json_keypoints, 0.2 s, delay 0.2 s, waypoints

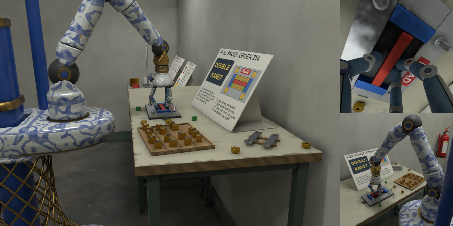R 450 131 30, 6 -1 -100, 100 4 6, 18, tips 0 -34 147, 7 4 147, -7 4 146. Base. Camera 291 -1189 359, 13 96 -26, 99 -14 -2
{"arm": {"points": [443.5, 131.6, 149.4, 431.7, 130.1, 28.5, 469.3, 131.4, 30.7], "thumb": [0.0, -33.9, 146.8], "index": [7.4, 3.7, 146.7], "middle": [-7.4, 3.9, 146.4]}, "base": [0.0, 0.0, 0.000]}

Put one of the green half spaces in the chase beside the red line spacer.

{"arm": {"points": [445.8, 129.9, 170.1, 434.1, 128.9, 49.2, 471.5, 130.2, 51.4], "thumb": [0.0, -34.7, 146.6], "index": [6.5, 3.3, 146.7], "middle": [-7.1, 4.1, 146.4]}, "base": [-0.3, 0.5, 0.000]}
